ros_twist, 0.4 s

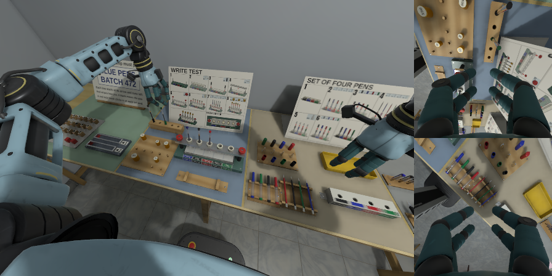R 391 -278 258, 0 0 -100, 76 -65 0, 30, tips 19 -23 131, 19 23 131, -19 24 131, -19 -23 131. L 564 336 218, 2 -21 -98, 99 11 0, 23, tips 19 19 131, 19 -19 131, -19 -19 131, -19 19 131. Base. Head 15 50. Camera 128 20 567, 62 17 -77, 26 -97 0

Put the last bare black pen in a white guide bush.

right_twist: {linear: {x: 0.000, y: 0.001, z: 0.000}, angular: {x: 0.00, y: 0.00, z: 0.00}}
right_gripper: {position: 0.030}
right_thumb: {thumb_x: 0.000, thumb_y: 0.000, thumb_z: 0.000}
right_index: {index_x: 0.000, index_y: 0.000, index_z: 0.000}
right_middle: {middle_x: 0.000, middle_y: 0.000, middle_z: 0.000}
right_ring: {ring_x: 0.000, ring_y: 0.000, ring_z: 0.000}
left_twist: {linear: {x: 0.054, y: 0.162, z: -0.042}, angular: {x: -0.09, y: 0.00, z: -0.03}}
left_gripper: {position: 0.023}
left_thumb: {thumb_x: 0.000, thumb_y: 0.000, thumb_z: 0.000}
left_index: {index_x: 0.000, index_y: 0.000, index_z: 0.000}
left_middle: {middle_x: 0.000, middle_y: 0.000, middle_z: 0.000}
left_ring: {ring_x: 0.000, ring_y: 0.000, ring_z: 0.000}
cmd_vel: {linear: {x: 0.000, y: 0.000}, angular: {z: 0.000}}
head: {pan: 0.00, tilt: 0.00}
